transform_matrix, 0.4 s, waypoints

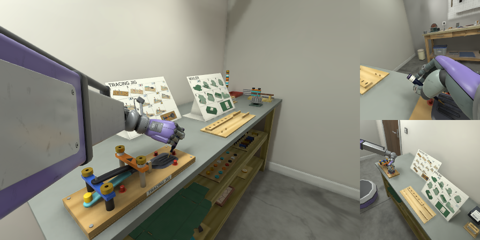R 313 -728 94, -18 -76 -63, -98 11 15, 11, tips 14 31 122, 23 59 122, 5 56 122, -8 28 64, -17 31 56. Base. Camera 42 -193 358, 42 -85 -32, -90 -44 -1
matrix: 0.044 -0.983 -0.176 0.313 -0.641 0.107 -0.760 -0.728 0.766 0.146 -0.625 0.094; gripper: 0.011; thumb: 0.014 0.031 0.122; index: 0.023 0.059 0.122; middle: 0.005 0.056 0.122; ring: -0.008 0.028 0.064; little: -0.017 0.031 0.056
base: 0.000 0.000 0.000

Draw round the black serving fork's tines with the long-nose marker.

matrix: 0.025 -0.987 -0.157 0.317 -0.719 0.092 -0.689 -0.715 0.694 0.130 -0.708 0.087; gripper: 0.000; thumb: 0.014 0.047 0.117; index: 0.022 0.054 0.120; middle: 0.006 0.047 0.118; ring: -0.008 0.029 0.064; little: -0.016 0.031 0.057
